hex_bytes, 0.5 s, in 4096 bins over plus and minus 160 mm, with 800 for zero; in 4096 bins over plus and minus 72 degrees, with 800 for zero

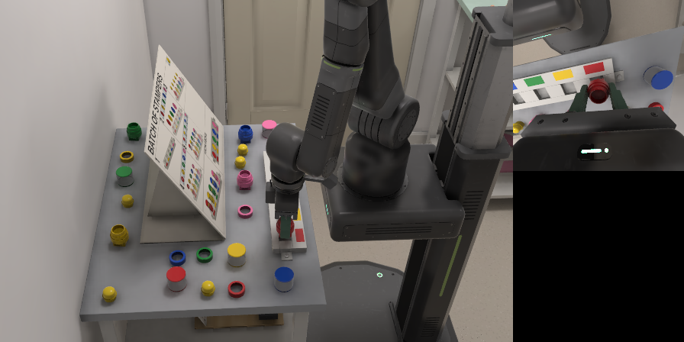R 67 960 919, 0 100 0, -7 0 -100, 38. Base. Camera 1013, 0 66 75, 100 0 0

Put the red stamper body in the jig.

8007E68BC80180180FB3E800800800
